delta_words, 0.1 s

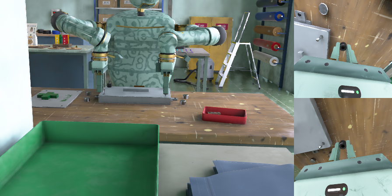R -192 299 1380, 0 100 0, -5 0 -100, 20. L 85 298 1369, 0 100 -1, -4 -1 -100, 20. Base. Camera 377, 1 24 97, 100 -2 0

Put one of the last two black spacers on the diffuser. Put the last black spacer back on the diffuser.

R right 2 up 21 away 23 tipaway 0 close 20 L right 2 up 21 away 23 tipaway 0 close 20 B500500500
